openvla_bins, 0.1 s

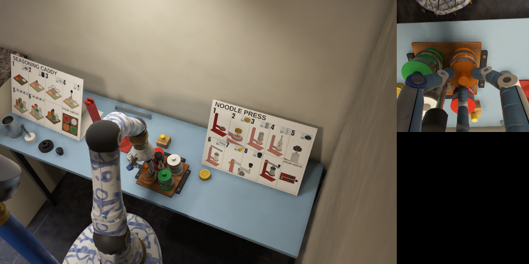R -208 136 1588, 5 61 79, -56 -64 52, 31, tips 0 -24 147, 21 12 146, -20 12 147. Base. Camera 2195, -5 -61 -79

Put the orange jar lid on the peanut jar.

128 125 125 128 128 128 57 128 128 128 128 128 128 128 128 128 128 128 128
